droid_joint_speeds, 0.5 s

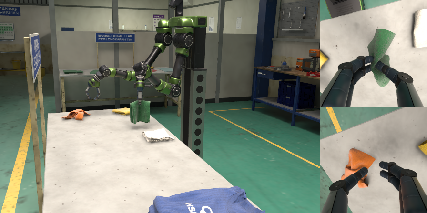R joints -19 34 71 -23 -62 -147, 733 -40 936, 14 0 -99, -97 17 -14, 26, tips 0 -22 145, 12 21 147, -12 21 147. L joints 19 9 120 -28 -105 -137, 466 394 980, 0 -10 -99, 26 96 -10, 2, tips 0 12 144, 12 -8 146, -12 -7 146. Torso joints 646. Base. Camera 999 2356 1441, -32 -92 -23, -95 32 1

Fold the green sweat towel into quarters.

[0.00, 0.00, 0.00, 0.00, 0.00, 0.00, 0.80, 0.000, 0.000, 0.000, 0.000, 0.000, 0.000, 0.000, 0.000, 0.000, 0.00, 0.00, 0.00, 0.00, 0.00, 0.00, 1.00, 0.000, 0.000, 0.000, 0.000, 0.000, 0.000, 0.000, 0.000, 0.000, 0.000, 0.000, 0.000, 0.000]
